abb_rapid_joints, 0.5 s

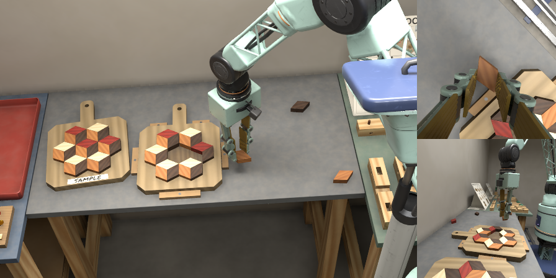R joints -45 32 111 -1 37 10, 524 489 887, 0 -1 -100, -58 81 -1, 33. Torso joints 23. Base. Camera -634 521 2285, 65 3 -76, -3 -100 -6
MoveAbsJ [-44.9,32.2,111.4,-0.7,37.1,10.0], vmax, fine, tool0;
g_MoveTo 33.1;
Set_torso [23.1];
Set_base [0.0,0.0,0.0];

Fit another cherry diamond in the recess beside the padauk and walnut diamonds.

MoveAbsJ [-47.7,36.8,101.5,-0.5,41.9,33.7], vmax, fine, tool0;
g_MoveTo 24.4;
Set_base [0.1,0.0,0.0];
